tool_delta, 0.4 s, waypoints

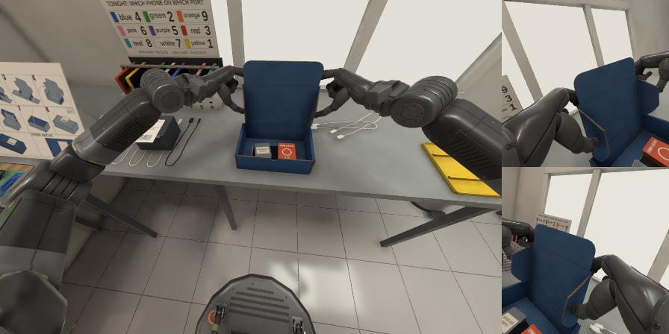R 172 270 433, -54 75 38, -17 -54 83, 66, tips 15 6 125, 23 87 125, 7 88 125, -10 40 66, -21 39 59. L -23 270 459, 62 75 22, -38 54 -75, 65, tips 15 -7 124, 24 -87 125, 7 -87 125, -10 -41 67, -21 -39 60. Base. Head 8 40. Camera 447, -3 80 60, 100 3 0

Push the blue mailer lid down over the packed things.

R508478510503501484499t502501500i500500500m500500500r499500500l500500500 L508522510497500516499t502500500i500500500m500500500r500500499l501500499 B500500500
